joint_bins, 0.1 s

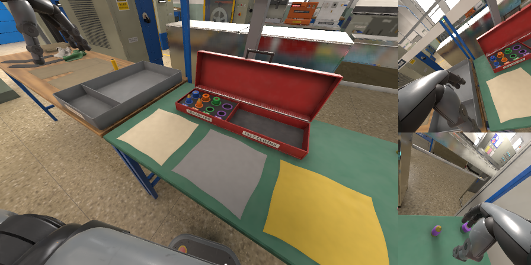R joints 75 100 -73 60 -98 67 -142, 552 -667 125, -1 1 -100, 55 -83 -1, 57, tips 17 10 124, 27 84 125, 6 84 125, -13 40 67. L joints -23 97 70 109 102 -98 23, 412 445 322, 0 0 -100, -100 0 0, 96, tips 17 13 122, 29 -106 123, 6 -107 125, -18 -107 121. Torso joints 461. Base. Head 14 46. Camera 128 20 418, 68 17 -72, 25 -97 0

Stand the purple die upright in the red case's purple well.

126 118 128 105 129 125 120 153 128 128 128 128 128 128 128 128 128 128 128 128 128 128 128 128 128 128 128 255 128 128 128 128 128 128 128 128 128 128 128 128 128 128 128 128 128 128
